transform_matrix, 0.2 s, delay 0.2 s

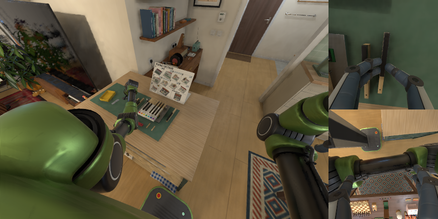R 270 -206 1447, 0 0 -100, 100 0 0, 126, tips 0 -75 146, 12 74 147, -12 74 147. L 589 671 936, 0 -1 -100, -2 100 -1, 7, tips 0 12 145, 12 -12 146, -12 -12 146. Base. Head 30 48. Camera 104 41 1663, 58 33 -75, 50 -87 0
right matrix: 0.000 1.000 -0.002 0.270 1.000 0.000 -0.001 -0.206 -0.001 -0.002 -1.000 1.447; gripper: 0.126; thumb: 0.000 -0.075 0.146; index: 0.012 0.074 0.147; middle: -0.012 0.074 0.147
left matrix: -1.000 -0.016 -0.001 0.589 -0.016 1.000 -0.014 0.671 0.001 -0.014 -1.000 0.936; gripper: 0.007; thumb: 0.000 0.012 0.145; index: 0.012 -0.012 0.146; middle: -0.012 -0.012 0.146
base: 0.000 0.000 0.000
head: 0.523 0.838

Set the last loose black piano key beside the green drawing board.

left matrix: -1.000 -0.016 0.001 0.589 -0.016 1.000 -0.013 0.670 -0.001 -0.013 -1.000 0.936; gripper: 0.000; thumb: 0.000 0.005 0.142; index: 0.012 -0.006 0.144; middle: -0.012 -0.006 0.144
